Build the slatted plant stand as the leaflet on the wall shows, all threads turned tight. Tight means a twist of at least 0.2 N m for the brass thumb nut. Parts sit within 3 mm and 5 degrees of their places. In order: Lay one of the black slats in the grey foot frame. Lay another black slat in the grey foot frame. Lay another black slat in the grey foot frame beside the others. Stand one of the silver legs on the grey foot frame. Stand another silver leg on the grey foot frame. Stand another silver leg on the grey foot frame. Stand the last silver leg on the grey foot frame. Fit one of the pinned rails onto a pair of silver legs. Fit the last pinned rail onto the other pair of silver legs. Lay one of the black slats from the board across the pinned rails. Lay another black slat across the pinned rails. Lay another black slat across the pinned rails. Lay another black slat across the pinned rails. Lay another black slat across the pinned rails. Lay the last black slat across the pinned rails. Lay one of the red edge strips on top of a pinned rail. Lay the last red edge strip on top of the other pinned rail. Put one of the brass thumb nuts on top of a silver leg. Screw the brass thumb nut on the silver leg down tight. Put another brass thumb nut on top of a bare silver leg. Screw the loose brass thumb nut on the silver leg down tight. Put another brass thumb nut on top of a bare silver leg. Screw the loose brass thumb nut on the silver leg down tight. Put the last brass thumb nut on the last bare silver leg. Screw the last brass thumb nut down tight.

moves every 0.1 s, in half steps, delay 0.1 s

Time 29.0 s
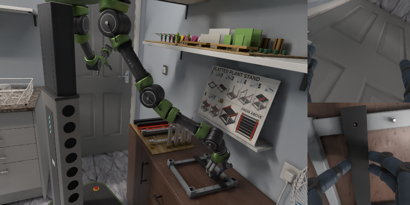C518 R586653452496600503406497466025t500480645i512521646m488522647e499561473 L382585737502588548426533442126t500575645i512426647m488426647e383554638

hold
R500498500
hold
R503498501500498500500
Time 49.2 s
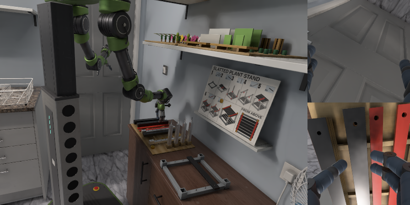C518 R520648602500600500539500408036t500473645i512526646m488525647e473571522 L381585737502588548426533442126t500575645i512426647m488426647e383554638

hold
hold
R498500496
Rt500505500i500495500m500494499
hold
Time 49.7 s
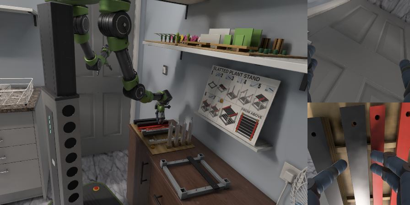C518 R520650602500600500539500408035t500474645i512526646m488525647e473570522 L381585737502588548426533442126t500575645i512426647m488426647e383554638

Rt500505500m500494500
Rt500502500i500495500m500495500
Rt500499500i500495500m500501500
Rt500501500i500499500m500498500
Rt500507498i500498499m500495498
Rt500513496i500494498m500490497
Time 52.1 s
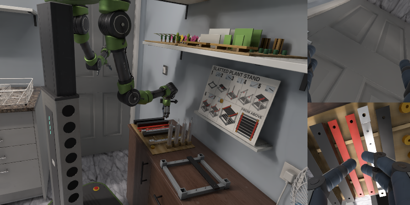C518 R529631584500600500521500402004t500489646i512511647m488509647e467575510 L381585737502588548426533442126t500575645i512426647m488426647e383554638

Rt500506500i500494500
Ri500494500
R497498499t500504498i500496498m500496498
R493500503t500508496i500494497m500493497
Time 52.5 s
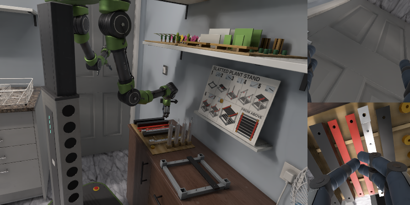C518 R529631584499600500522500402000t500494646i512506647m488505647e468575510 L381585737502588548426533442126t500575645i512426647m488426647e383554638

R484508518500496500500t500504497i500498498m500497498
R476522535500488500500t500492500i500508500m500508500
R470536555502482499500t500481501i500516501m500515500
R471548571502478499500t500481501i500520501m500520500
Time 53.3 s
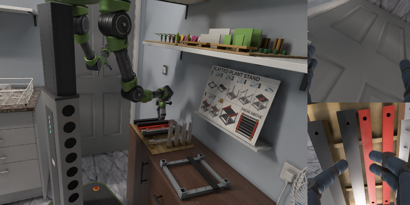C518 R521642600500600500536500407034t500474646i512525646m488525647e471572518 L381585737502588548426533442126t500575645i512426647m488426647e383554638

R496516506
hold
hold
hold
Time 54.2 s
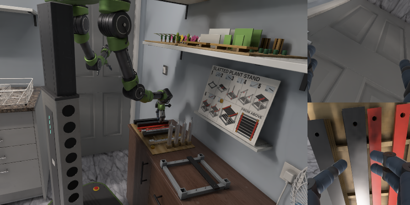C518 R521648602500600500538500407036t500473646i512526646m488526647e473570522 L381585737502588548426533442126t500575645i512426647m488426647e383554638

R498510496
hold
hold
hold
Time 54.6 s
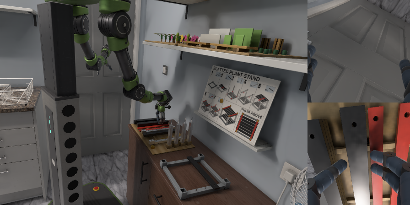C518 R521650602500600500538500407036t500473646i512526646m488526647e473570522 L381585737502588548426533442126t500575645i512426647m488426647e383554638

Rt500505500i500495500m500495500
hold
Rt500505500m500495500
Rt500505500i500495500m500495500
Rt500501500i500499500m500499500
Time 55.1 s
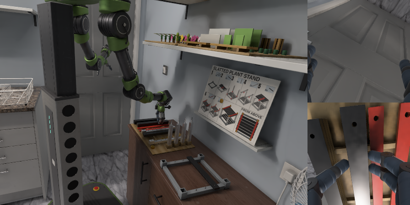C518 R521650602500600500538500407027t500477646i512522647m488522647e473570522 L381585737502588548426533442126t500575645i512426647m488426647e383554638

Rt500506498i500496499m500495499
Rt500512495i500492497m500492497
Rt500515494i500489496m500489496
hold
Ri500488496m500488496
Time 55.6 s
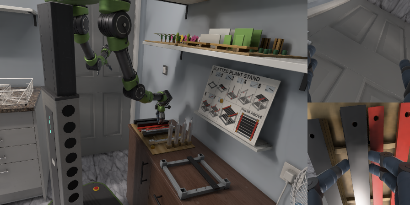C518 R521650602500600500538500407025t500479645i512521646m488521647e473570522 L381585737502588548426533442126t500575645i512426647m488426647e383554638

Rt500513496
hold
hold
R501480497
R502462495
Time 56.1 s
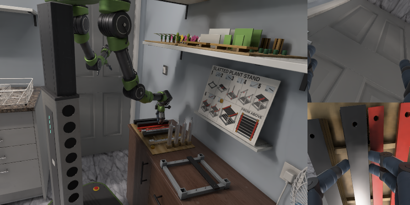C518 R521650602500600500538500407025t500479645i512521646m488521647e473570522 L381585737502588548426533442126t500575645i512426647m488426647e383554638

R507450481500504500500
R516450462500510500500
R528444437500518500500
R538436415501524502500
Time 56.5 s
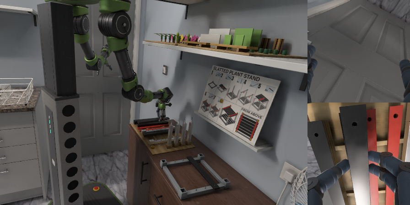C518 R522644600500600500536500407025t500479645i512521646m488521647e472572519 L381585737502588548426533442126t500575645i512426647m488426647e383554638

R544428399499528503500
R543426392498528501500
R542424391498528501500
R541424391498528501500
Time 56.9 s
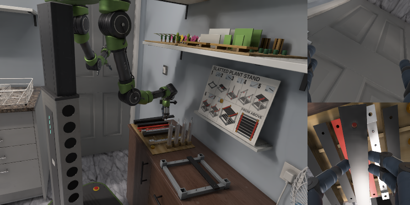C518 R530631582500600501519501402025t500479645i512521646m488521647e466576507 L381585737502588548426533442126t500575645i512426647m488426647e383554638

R538426390498530501500
R534428388498530501500
R530428387500530500500
R527430385501530502500
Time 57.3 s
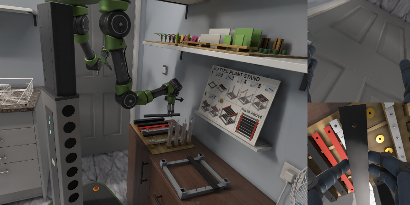C518 R535619566499600501504501400025t500479645i512521646m488521647e464577503 L381585737502588548426533442126t500575645i512426647m488426647e383554638

R526432383499530503500
R524438379498530501500
R522446376498530501500
R521458372498532501500
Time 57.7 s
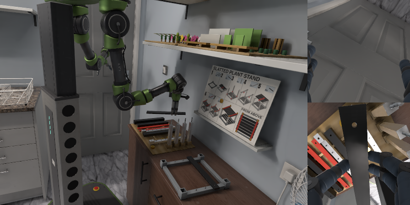C518 R540606543499600501484501401025t500479645i512521646m488521647e460578497 L381585737502588548426533442126t500575645i512426647m488426647e383554638

R521472367499534503500
R522488365498534501500
R522506365498534501500
R524524368498534501500
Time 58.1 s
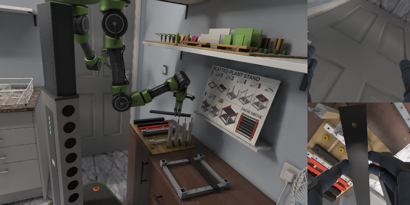C518 R543602524498600501467501406025t500479645i512521646m488521647e459578495 L381585737502588548426533442126t500575645i512426647m488426647e383554638

R525540372500536500500
R527550376500536500500
R528558377500536500500
R529564381498534501500
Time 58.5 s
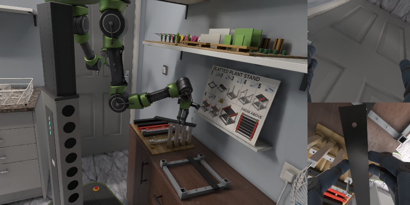C518 R548607502498600502448501415025t500479645i512521646m488521647e457578492 L381585737502588548426533442126t500575645i512426647m488426647e383554638

R528570384498534501500
R530574387498536501500
R531576389500536500500
R532576391500538500500
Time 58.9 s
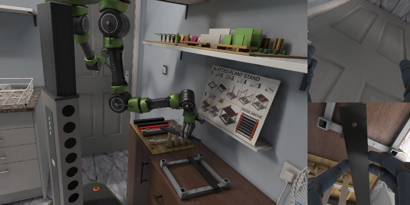C518 R552619482498600503431500427025t500479645i512521646m488521647e460578490 L381585737502588548426533442126t500575645i512426647m488426647e383554638

R532578391500538500500
R532578393500538500500
R533580395500538500500
R532578397500536500500
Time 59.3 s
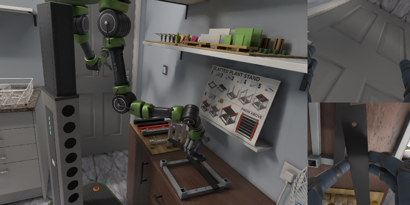C518 R558632464498600504417500445025t500479645i512521646m488521647e465577486 L381585737502588548426533442126t500575645i512426647m488426647e383554638

R531572409497534499500
R525562425497528499500
R517546450497518499500
R509530476
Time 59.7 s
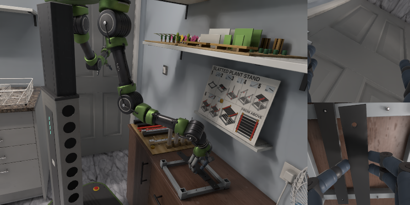C518 R564646447498600504407500464025t500479645i512521646m488521647e475573479 L381585737502588548426533442126t500575645i512426647m488426647e383554638

R503514492
hold
hold
hold
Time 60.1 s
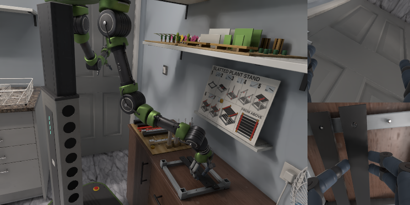C518 R564649445499600504406500466025t500479645i512521646m488521647e476573478 L381585737502588548426533442126t500575645i512426647m488426647e383554638

hold
hold
R498500501
hold
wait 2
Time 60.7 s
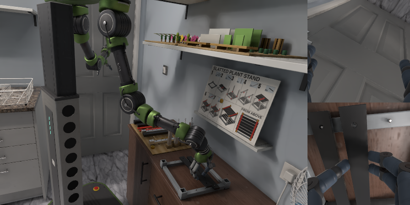C518 R564649445499600503406500466025t500479645i512521646m488521647e475573478 L381585737502588548426533442126t500575645i512426647m488426647e383554638

R499510498507502506500
R499520498511502510500
R501526497
R499524498
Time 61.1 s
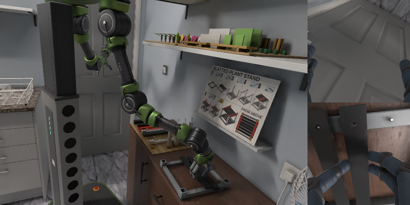C518 R564651445495600507406498467025t500479645i512521646m488521647e478572477 L381585737502588548426533442126t500575645i512426647m488426647e383554638

R499516498
hold
hold
hold
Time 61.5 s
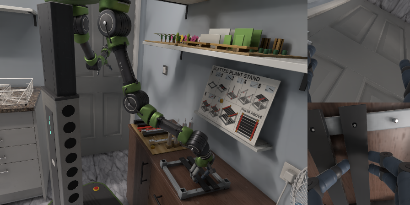C518 R564654445494599508406497467025t500479645i512521646m488521646e480571475 L381585737502588548426533442126t500575645i512426647m488426647e383554638

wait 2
Rt500506498i500494499m500494498
Rt500499500i500499500m500499500
Rt500498500i500502500m500502500
Rt500498500i500503500m500503500
Rt500498500i500503500m500503500
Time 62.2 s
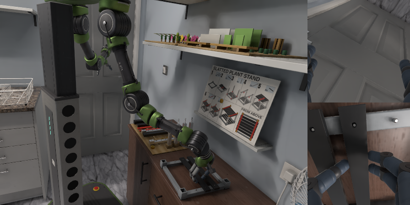C518 R564654445494600508406497467028t500477645i512522646m488522647e480571475 L381585737502588548426533442126t500575645i512426647m488426647e383554638

hold
Rt500497500
Rm500501500
hold
Rt500497501
Rt500496501
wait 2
R502486499t500496501
R502472504t500495501
